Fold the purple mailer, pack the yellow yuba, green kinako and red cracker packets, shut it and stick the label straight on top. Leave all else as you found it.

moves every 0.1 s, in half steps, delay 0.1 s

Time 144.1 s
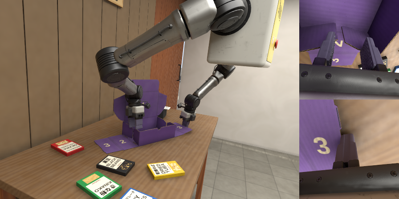C512 R566604544485597519578499563000e629508568 L489589482510599487561483423047e469509416

R486448486478512517500
R475430480468500514525
R465424473464494514500
R457432468464490514538
R453442462462488515500
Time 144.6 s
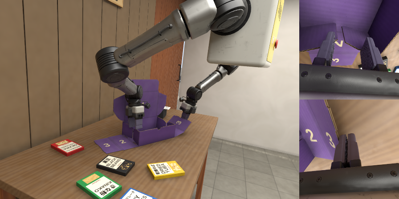C512 R561589540473596498579523556011e634498572 L489589482510599487562484423048e469509416

R446452459463488517535e478478514
R446462459470492520500
R448470458476494521529
R449482455484496515500
R445490453491498508527
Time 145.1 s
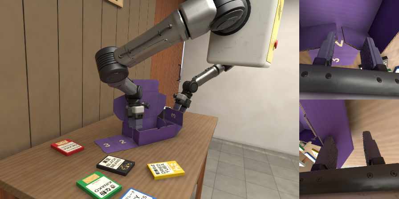C512 R547578530460587470569550553056e629497573 L489589482510599487561484423047e469509416

R442502452
R443512454
R450526457
R456536462500500500492
R470542472e456534481
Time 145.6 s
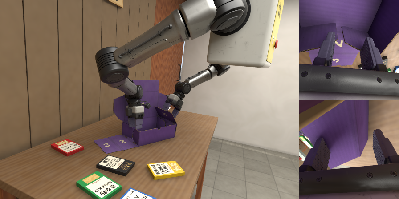C512 R533581519458585468567553552079e615508569 L489589482510599487561484423047e469509416

R481544482500500500484
R487540487501500497500
R487536487504500495477
R493536493512500485500
R496538493516500477481
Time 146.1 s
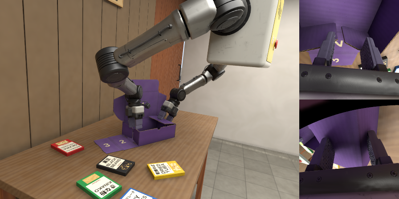C512 R528590515460586470569550552052e608513565 L489589483510599487561484423048e469509416

R498538494520500472500
R501534494522500471500
R504530495523500473500
R509528499520498472500e450506485
R515524504522500471500
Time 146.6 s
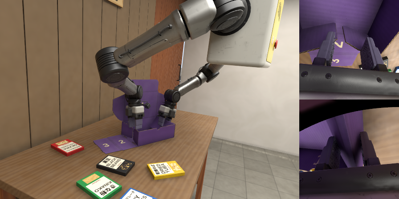C512 R528596516481597486577524559038e599516563 L489589483510599488561484423048e469509416

R519518511525500469490
R523514513526500466500
R520512513522500468500
R519510511516500480500
R519512511509500489500 L506520494499498498500
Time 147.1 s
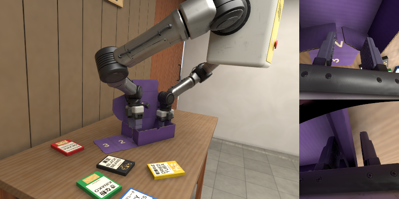C512 R531600517509599506579490560036e586517558 L488589482510599487561484423047e469509416

R519510511506500494468
hold
hold
R517512508504500495500 L507524496499500498500
R511510502499500503500
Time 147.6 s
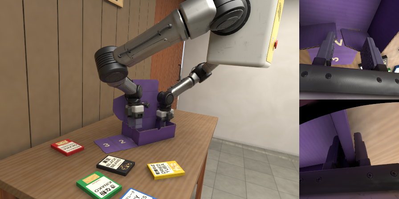C512 R532600519508600506579490560013e588516559 L489589482510599487562484423048e469509416

R510508501496500508500
R510508501494500509500
R510506501496500505500
hold
hold
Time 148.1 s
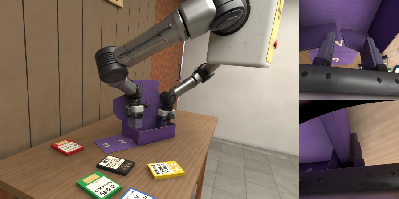C512 R531600518500600500580500560009e592516560 L488589482510599487562484423048e469509416

R511510502500498500509
R511512502
R511518502
R511522502
R511522502
R511522502e498502497
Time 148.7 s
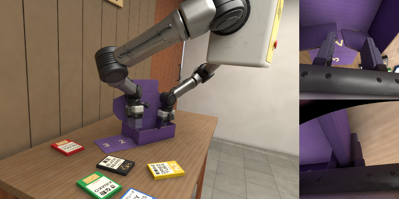C512 R531602518500600500580500560010e591517559 L488589482510599487562484423048e469509416

R511520502
R511520502
R511516502
R511512502
R511510502
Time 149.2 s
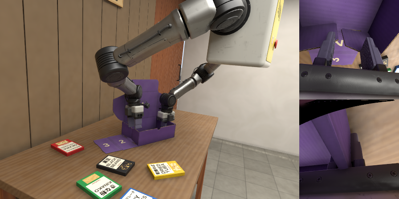C512 R531603518500600500580500560009e591517559 L488589483510599487562484423047e469509416

hold
hold
R511510502500500500490 L506500491509502506500
L504478492518502512460
L493464493520494513460
L481462493517484511460
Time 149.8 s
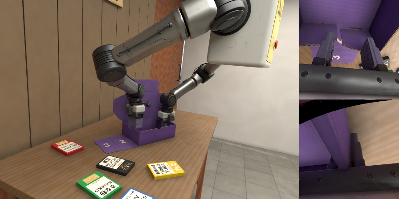C512 R532603519500600500580500560009e591517560 L488585481503600496563495422048e467507411

L472476483509474506460
L468490478504466502461
L463498474500460500500
L463500474500458500500
L462502472500458500500
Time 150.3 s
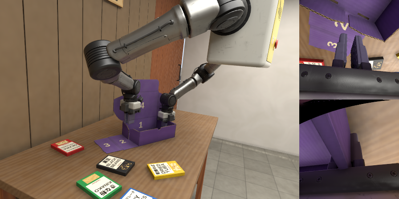C512 R532603519500600500580500560009e591517560 L479581476500600500584500445002e464505401

L462502472500460500500
L461502473500460500500e494494473
R504510499 L462502475500460500500
L463502474499460498500
L464504471499460498500
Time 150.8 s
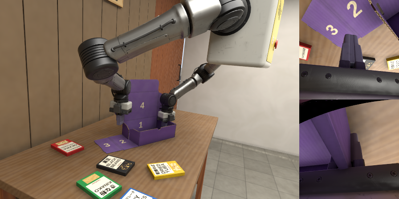C512 R532603519500600500580500560009e591517560 L469581469500600500598500479000e463504393

L462504472500460500500
L463506474500458500500
L463506474500458500500
L462508472498460501500
L462508472498460501500
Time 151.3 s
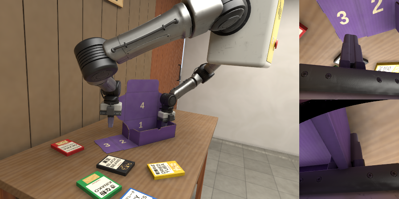C512 R532603519500600500580500560009e591517560 L459582462500600500599500516000e463505387

L463508474500460500500
L465510473500460500500
L467514476500460500500
L472522480500466500500e503504493
L479532483500474500500e504508499
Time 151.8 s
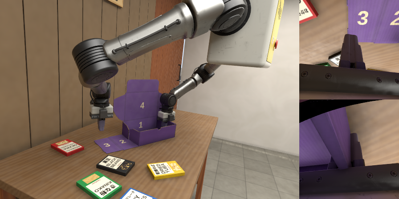C512 R532603519500600500580500560009e591517560 L450586456500600500587500550000e464506383

L487544487500486500500e508516509
L494552494
L499536498
hold
hold
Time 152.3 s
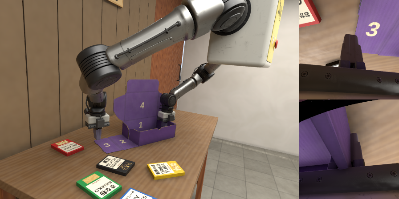C512 R532603519500600500580500560009e591517560 L447595454500600500584500555000e466510385

hold
L498518501
L496538501
L497552499
L497552499
L501540502
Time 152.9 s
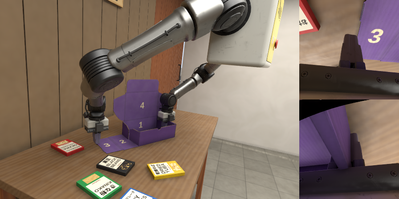C512 R532603519500600500580500560009e591517560 L446602454501600500584500555000e469514389

L505524504
L512512507
L517504511501502502500
L515500509
L509498506505500504500
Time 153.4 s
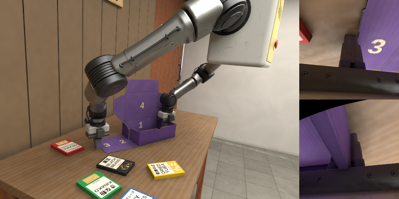C512 R532603519500600500580500560009e591517560 L448607456499600500584500554000e470516391

L508494504514500510500
L508490504522500515500
L509488503528498517500
L511486505527494516500e502496453
L511480505524486503500
